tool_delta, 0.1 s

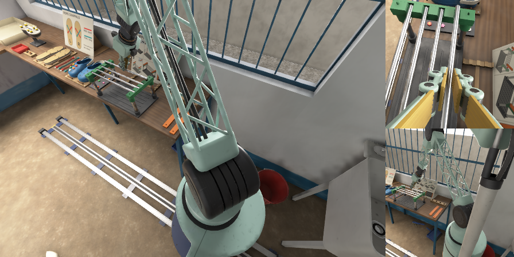R -442 618 933, -44 86 27, 51 0 86, 11. Base. Camera 843, 0 81 58, 100 0 0

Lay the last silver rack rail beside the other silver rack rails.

R498500501500500500489 B500500500
